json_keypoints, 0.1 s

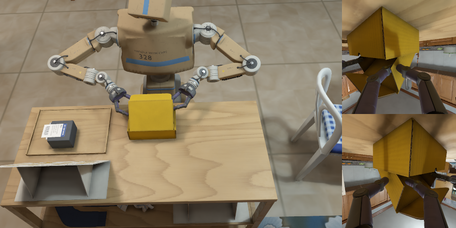R 437 -125 942, 73 65 -21, -66 75 0, 37, tips 0 -31 146, 0 22 147. L 432 93 946, 78 -59 -20, 61 79 1, 0, tips 0 1 143, 0 -11 148. Base. Camera 1354 117 2163, -59 -3 -81, 1 100 -4
{"right": {"points": [349.2, -203.5, 966.9, 455.7, -146.6, 941.8, 418.1, -104.3, 941.9], "thumb": [0.0, -31.3, 146.4], "index": [0.0, 21.8, 146.6]}, "left": {"points": [339.0, 164.4, 970.0, 438.5, 101.0, 945.9, 426.3, 85.1, 945.8], "thumb": [0.0, 1.4, 143.1], "index": [0.0, -11.2, 148.1]}, "base": [0.0, 0.0, 0.000]}

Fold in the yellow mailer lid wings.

{"right": {"points": [349.6, -203.4, 966.9, 452.9, -142.9, 941.6, 421.6, -107.7, 941.8], "thumb": [0.0, -22.0, 145.9], "index": [0.0, 21.3, 146.5]}, "left": {"points": [339.1, 163.5, 968.8, 437.6, 98.9, 944.2, 425.3, 83.2, 944.1], "thumb": [0.0, -13.6, 136.1], "index": [0.0, 32.8, 112.1]}}
